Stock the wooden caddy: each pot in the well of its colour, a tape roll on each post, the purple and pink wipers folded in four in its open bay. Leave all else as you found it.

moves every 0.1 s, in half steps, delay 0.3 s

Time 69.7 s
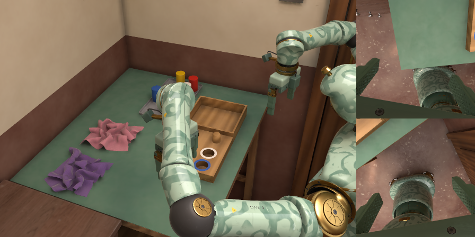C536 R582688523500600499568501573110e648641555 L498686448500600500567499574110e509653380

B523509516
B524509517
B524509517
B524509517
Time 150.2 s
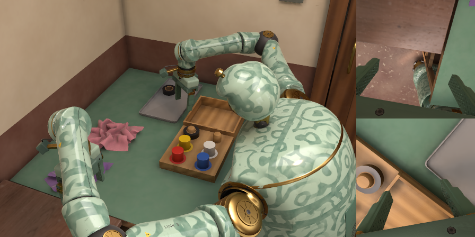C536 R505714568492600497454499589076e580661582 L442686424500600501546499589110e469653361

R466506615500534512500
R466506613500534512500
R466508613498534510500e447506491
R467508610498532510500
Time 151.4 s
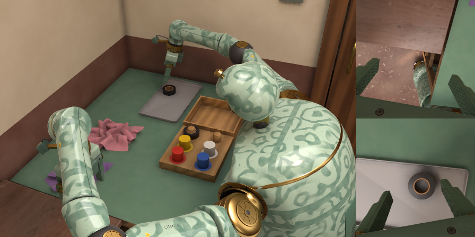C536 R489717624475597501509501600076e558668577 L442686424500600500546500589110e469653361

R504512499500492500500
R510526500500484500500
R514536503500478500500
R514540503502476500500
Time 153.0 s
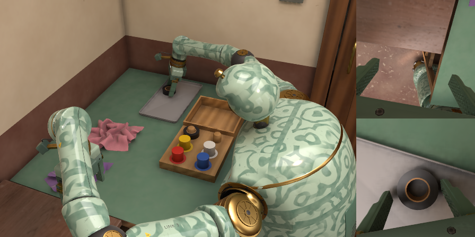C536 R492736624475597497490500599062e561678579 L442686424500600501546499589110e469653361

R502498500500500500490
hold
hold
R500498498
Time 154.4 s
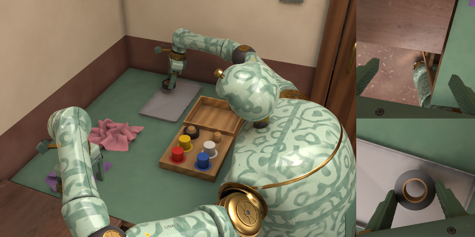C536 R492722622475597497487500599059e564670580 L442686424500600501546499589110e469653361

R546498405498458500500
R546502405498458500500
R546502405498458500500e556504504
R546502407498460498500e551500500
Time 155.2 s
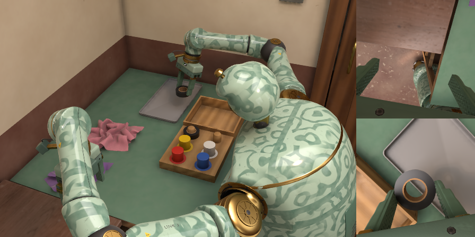C536 R509717587480597486439499579059e591670584 L442686424500600501546499589110e469653361

R546502407498458498500
R546502405498458498500
R546502407498458500500
R548502408498458500500
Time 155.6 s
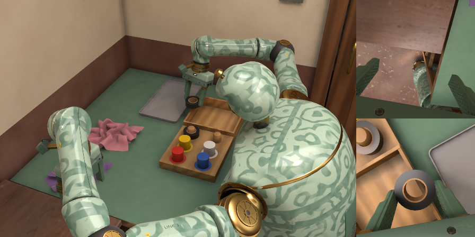C536 R517717569485597481418499558059e598671583 L442686424500600501546499589110e469653361

R548502408498458498500
R546502407500458498500
R543502411500460500500e491488502
R538502424498466500500
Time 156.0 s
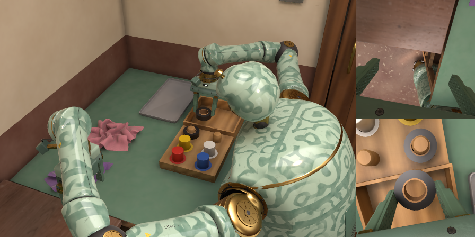C536 R525717552491597477406499535059e600672583 L442686424500600500546499589110e469653361

R530502443498474500500
R519500467498486500500
hold
hold
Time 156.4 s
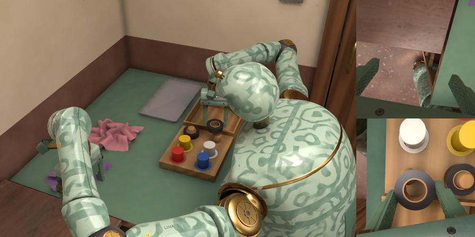C536 R534718533498597476400500506059e597670583 L442686424500600501546499589110e469653361

R500500500
hold
R498502502
R495506503
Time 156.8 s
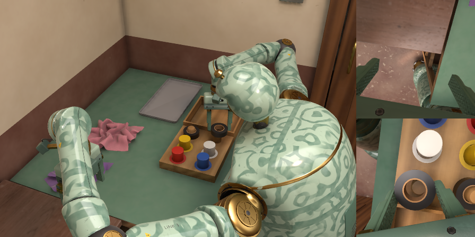C536 R536718531499597475400500502059e597670583 L442686424500600501546499589110e469653361

R493508505
R495508503
R498508500
R500510498
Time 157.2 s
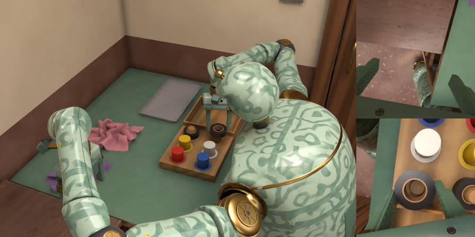C536 R535719531499597475400500502059e596670583 L442686424500600501546499589110e469653361

R502512498
R502512500
R500510500
R500510500
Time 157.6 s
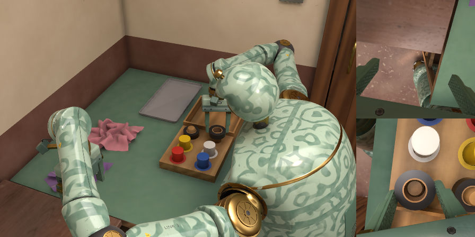C536 R534721531499597475400500502059e596671583 L442686424500600501546499589110e469653361

R500510498
R500510500
R500510500
R500510500
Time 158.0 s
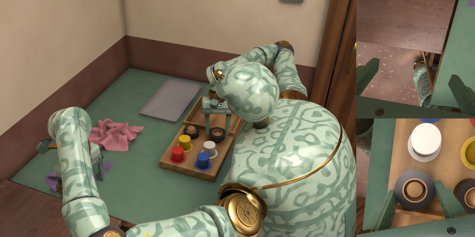C536 R535724531499597475400500502059e596672584 L442686424500600501546499589110e469653361

R500510500
R500510500
R500512498
R500510498
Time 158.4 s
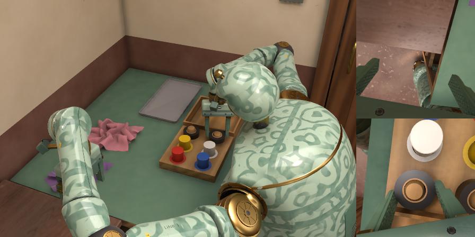C536 R535726531499597475400500502059e596673584 L442686424500600501546499589110e469653361

R500508500
hold
hold
R500500500500500500500
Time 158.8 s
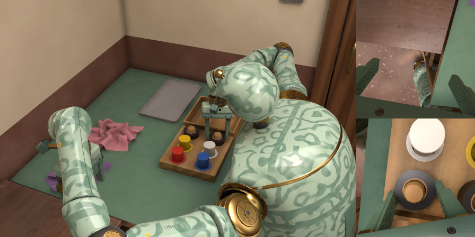C536 R535728531499597475400500502059e596674584 L442686424500600501546499589110e469653361

hold
hold
hold
hold
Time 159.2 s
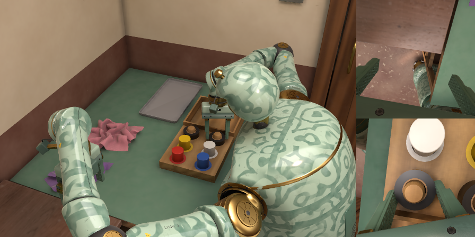C536 R535728531500597475400500502059e596674584 L442686424500600501546499589110e469653361

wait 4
R500500500500500500514
hold
R500502500502500500500
hold
R502500498
hold
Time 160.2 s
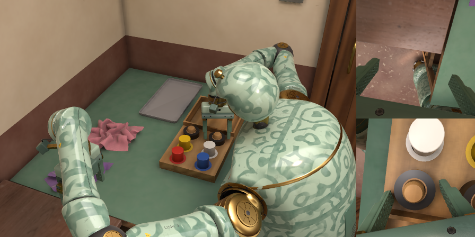C536 R534729531500597475400501502073e595674584 L442686424500600501546499589110e469653361

hold
hold
R500472500
R500442500500500500460 L502500500500500500460
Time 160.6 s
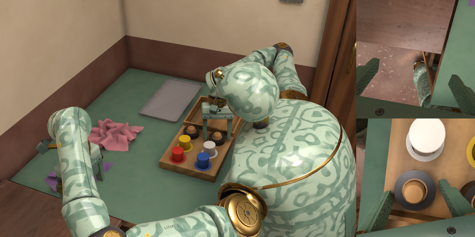C536 R535729531500597475400500502073e595674584 L442686424500600501546499589110e469653361

R496418501502500500460 L504502511500504500460
R487414505502502500463 L507506526500512502460
R471442512504506501500 L514514552500522502460
R456476515506508501500 L519520574499532504462
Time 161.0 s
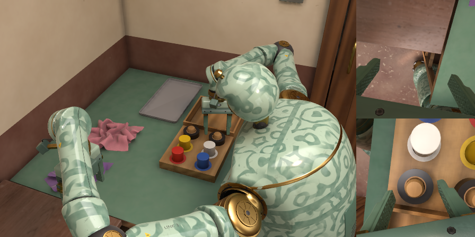C536 R534721531499597475400500502052e595672584 L442686424500600501546499589092e469653361

R449498518506510501500 L521524586499538504500
R447500520505510503500 L520522588499538504500
R449500520507510504500 L521522586499538504500
R447500520507510504500 L523522586499538504500
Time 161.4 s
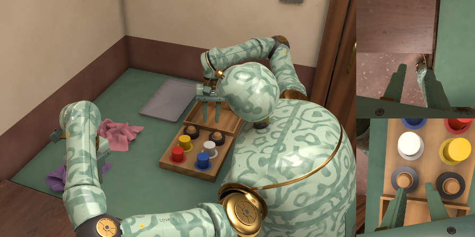C536 R527711534498598479400499507030e591666583 L445689436498600500561501579030e465653368

R447502520507510504500e464486495 L523524586499538504500
R449502520507510504500 L520524588501538504500
R449500518507510504500 L520522588501538504500
R449500518507510506500 L522522588501538504500
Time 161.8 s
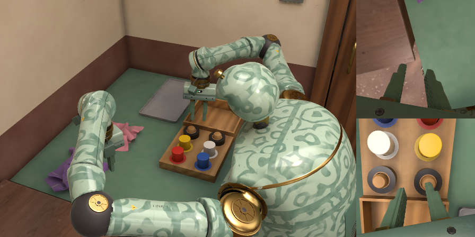C536 R516712538495599484401497514030e583665583 L449694455496600499580504559030e460654383

R449500520507510506500 L522522588501538504500
R449500520507510504500 L522522588499538504500
R449500520507510504500 L520522588499538504500
R449500520507510504500 L520524588501538504500
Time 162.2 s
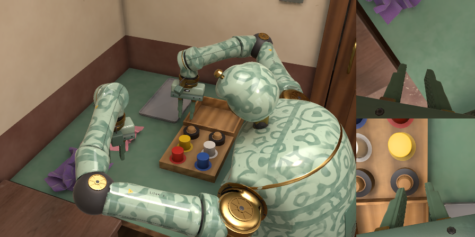C536 R504712543491599490403494521030e573662581 L454700475492600500594507532030e457658405

R449500520507510504500 L520522588501538504500
R449500518507510504500 L520522588501538506500
R449500518507510504500 L522522588501538506500
R449500520507510504500 L522524588501538506500
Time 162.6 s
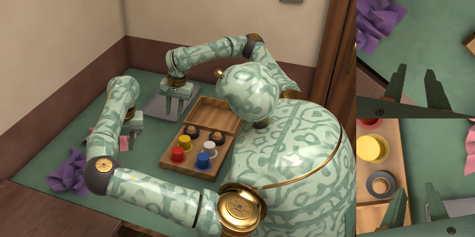C536 R493712548490599496404491528030e565661579 L458705494490600501599510505030e459663422

R449500520507510504500 L520522588501538504500
R451500518507510504500 L519520584501536504500
R460500514505508503500 L518518571501530504500
R469500510505506503500 L513514554501524504500
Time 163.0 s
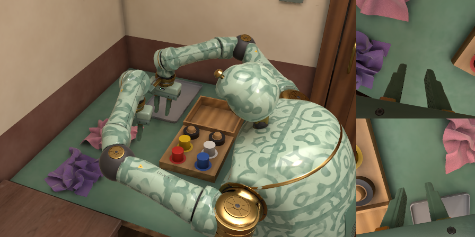C536 R483713552488599502407488534030e557661575 L462710512488599504597513478030e466669440

R482498507504504503500 L506506530
L502500509502504502500
hold
hold
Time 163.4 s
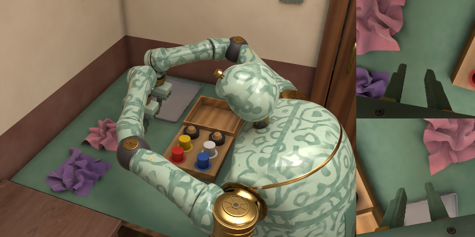C536 R476713554487599506409486538030e552661573 L465713523487599505592514462030e472673449

hold
L500500500
R500504498 L500506500
R500522500e494536509 L498522502e491520502
R500540500e488568516 L498538502498500498500e481530502
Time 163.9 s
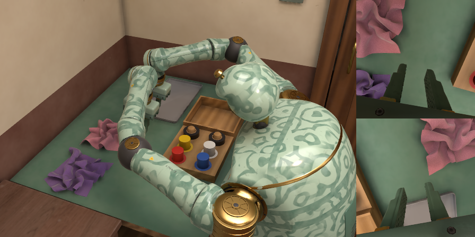C536 R476713555486599506409485538030e552661573 L465713524486599506591515462030e473673450

R500550502498500498500e487580522 L498548502e473536501
R500540502e490568520 L500540500e474528499
R502524498500500502500e495550515 L505524497502500502500e480514496
R505506497502500502500e498526508 L505506495e489498496
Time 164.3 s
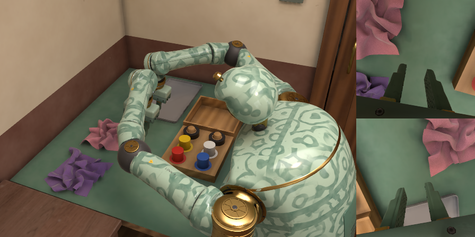C536 R476719555487599506409485538030e550672576 L464719524487599505592514462030e469679450

R505496497 L503496496
L502496498
hold
hold
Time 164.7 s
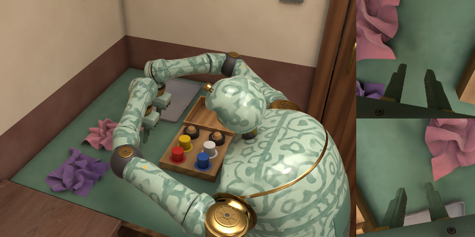C536 R475724555486599505409485538030e550679578 L464723524486599506591515462030e466680450

R488510508498494498500 L483510505498502498500
R474518519497484493500 L465520509497502493500
R461530529498478489500 L448532514496500491500
R459534532498474489500 L441536516494500489500
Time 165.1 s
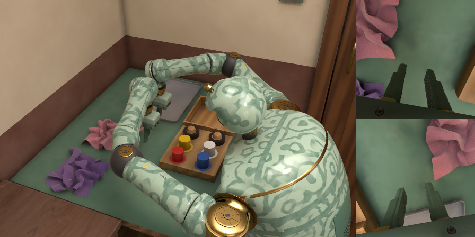C536 R476724555486599506409485538030e549679578 L464723524487599506591515462030e467680450

R463534529498476491500 L448536514496500491500
R473534521499482494500 L461536510497500493500
R483534511501490496500 L478536506
R493534505 L491534502
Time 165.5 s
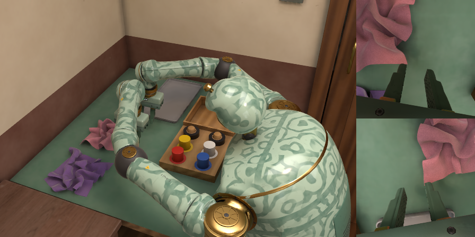C536 R468730561493600502403493523030e541685574 L453730527494600502592506461030e472686456

R500520502 L498520500
R502508500
hold
R500498498
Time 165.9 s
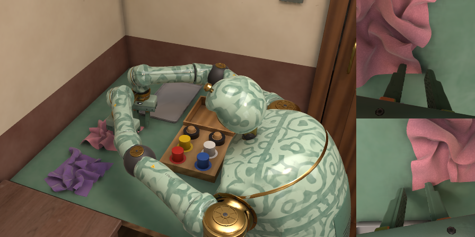C536 R465736563496600501401496517030e538688572 L449737528496600501592504461030e474689459

hold
hold
hold
hold
hold
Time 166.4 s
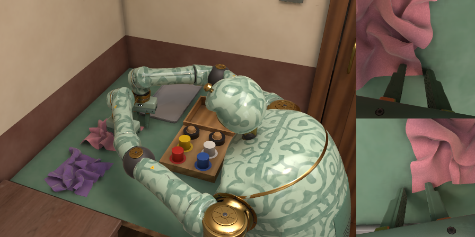C536 R465737563496600501401496517030e538689572 L449738527496600501592504461030e473689458

R502500498
R500504498 L502502498
R500508500 L502506498
R500508500 L500508500
R502508500 L500508500
R502510500 L500508500
R500512500500500500470 L500508500500500498471
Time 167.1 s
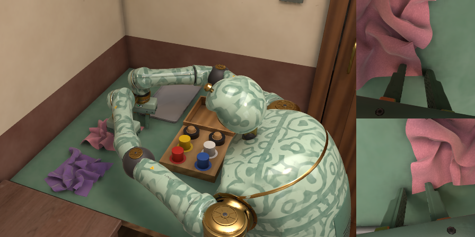C536 R465739563496600501401496517030e538689572 L449738527496600501592504461030e473690458

hold
R498510500 L500508500498500500500
hold
R502514502 L500510500
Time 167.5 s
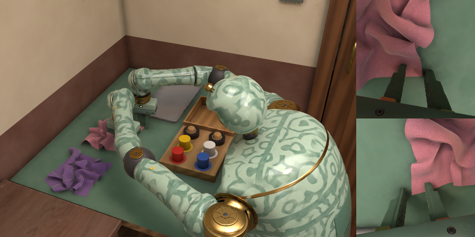C536 R465739563496600501401496517016e538690572 L449738527496600502592505461021e473690458

hold
hold
R504498501500508500500 L498492500500500502500
R504476501502518502500 L498472498501500504500
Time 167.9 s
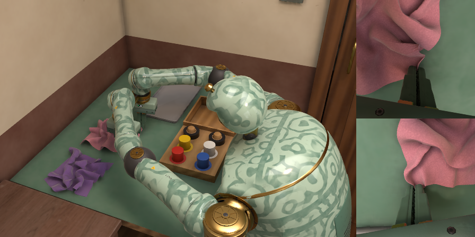C536 R464738563494600501402494517002e538690572 L449738527496600502592505461002e474690458

R504450501503528507500 L500444498504500509500
R504424501506530511500 L501424496505500513500
R503412507513526515500 L495412493508500518500
R500410512523518519500 L488410487510500522500
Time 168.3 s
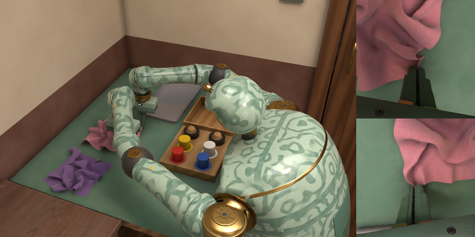C536 R465733563492600503404492528002e540686573 L449733528492600503592508461002e472687457

R499408516528512520500 L485410483511500527500
R500410518530508521500 L485410483513500527500
R500412520531508519500 L485412485513500527500
R498416520531510519500 L482416486511500527500
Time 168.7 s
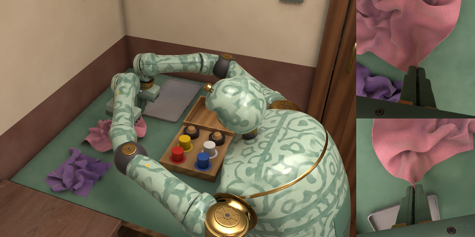C536 R465715565481596518411475539002e543676574 L447715525477597509589525462002e468678451

R494418519531510519500 L479418485510500529500
R492422519531510519500 L479422485511500527500
R488426518531512519500 L476428487513500527500
R486432518531514519500 L473432490513500527500
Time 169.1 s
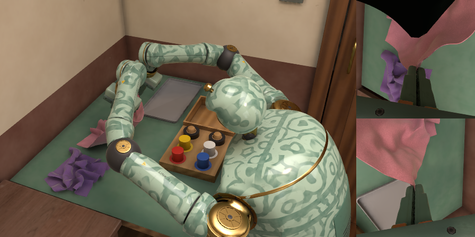C536 R464699569471588538417457537002e545670573 L444699523461591516583542465002e466671446

R486436519529514518500 L473436490511500527500
R486440518529514518500 L473440490509500524500
R487448514523512515500 L479452494508500520500
R490462510518510510500 L483464494507500516500
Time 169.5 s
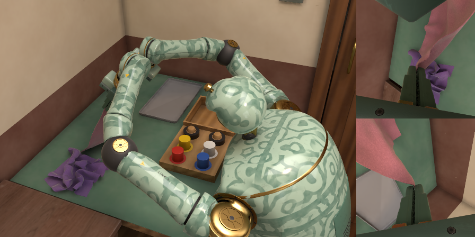C536 R461683574465572560428438532002e544662569 L438683520442578524572562469002e464664439

R494478507511506506500 L491480496
L498492498503500505500
L502498500
hold
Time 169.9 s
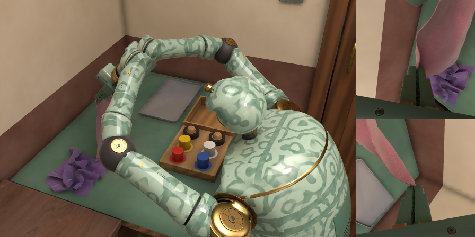C536 R459675576464560571435429528002e542659567 L434675519434570527564571472002e464662437

hold
hold
hold
hold
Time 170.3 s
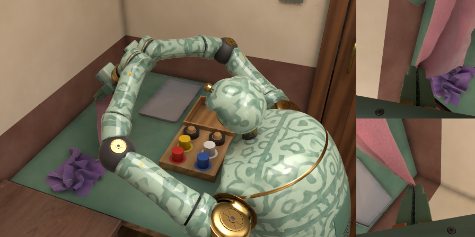C536 R459675577464559572436428527002e542659566 L434675519434569528564572473002e464662437

hold
hold
hold
hold
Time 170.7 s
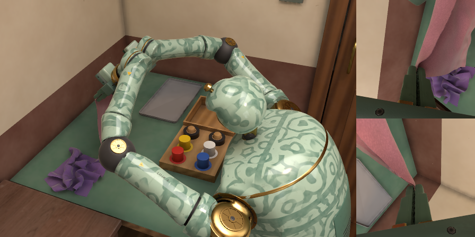C536 R459675577464559572436428527002e542659566 L434675519434569528564572473002e464662437

hold
hold
hold
hold
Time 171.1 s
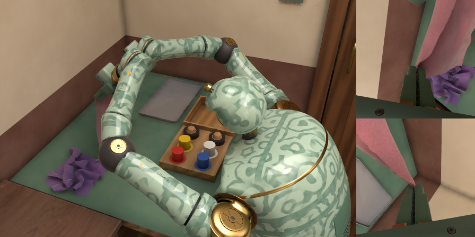C536 R459675577464559572436428527002e542659566 L434675519434569528564572473002e464662437

hold
hold
hold
hold
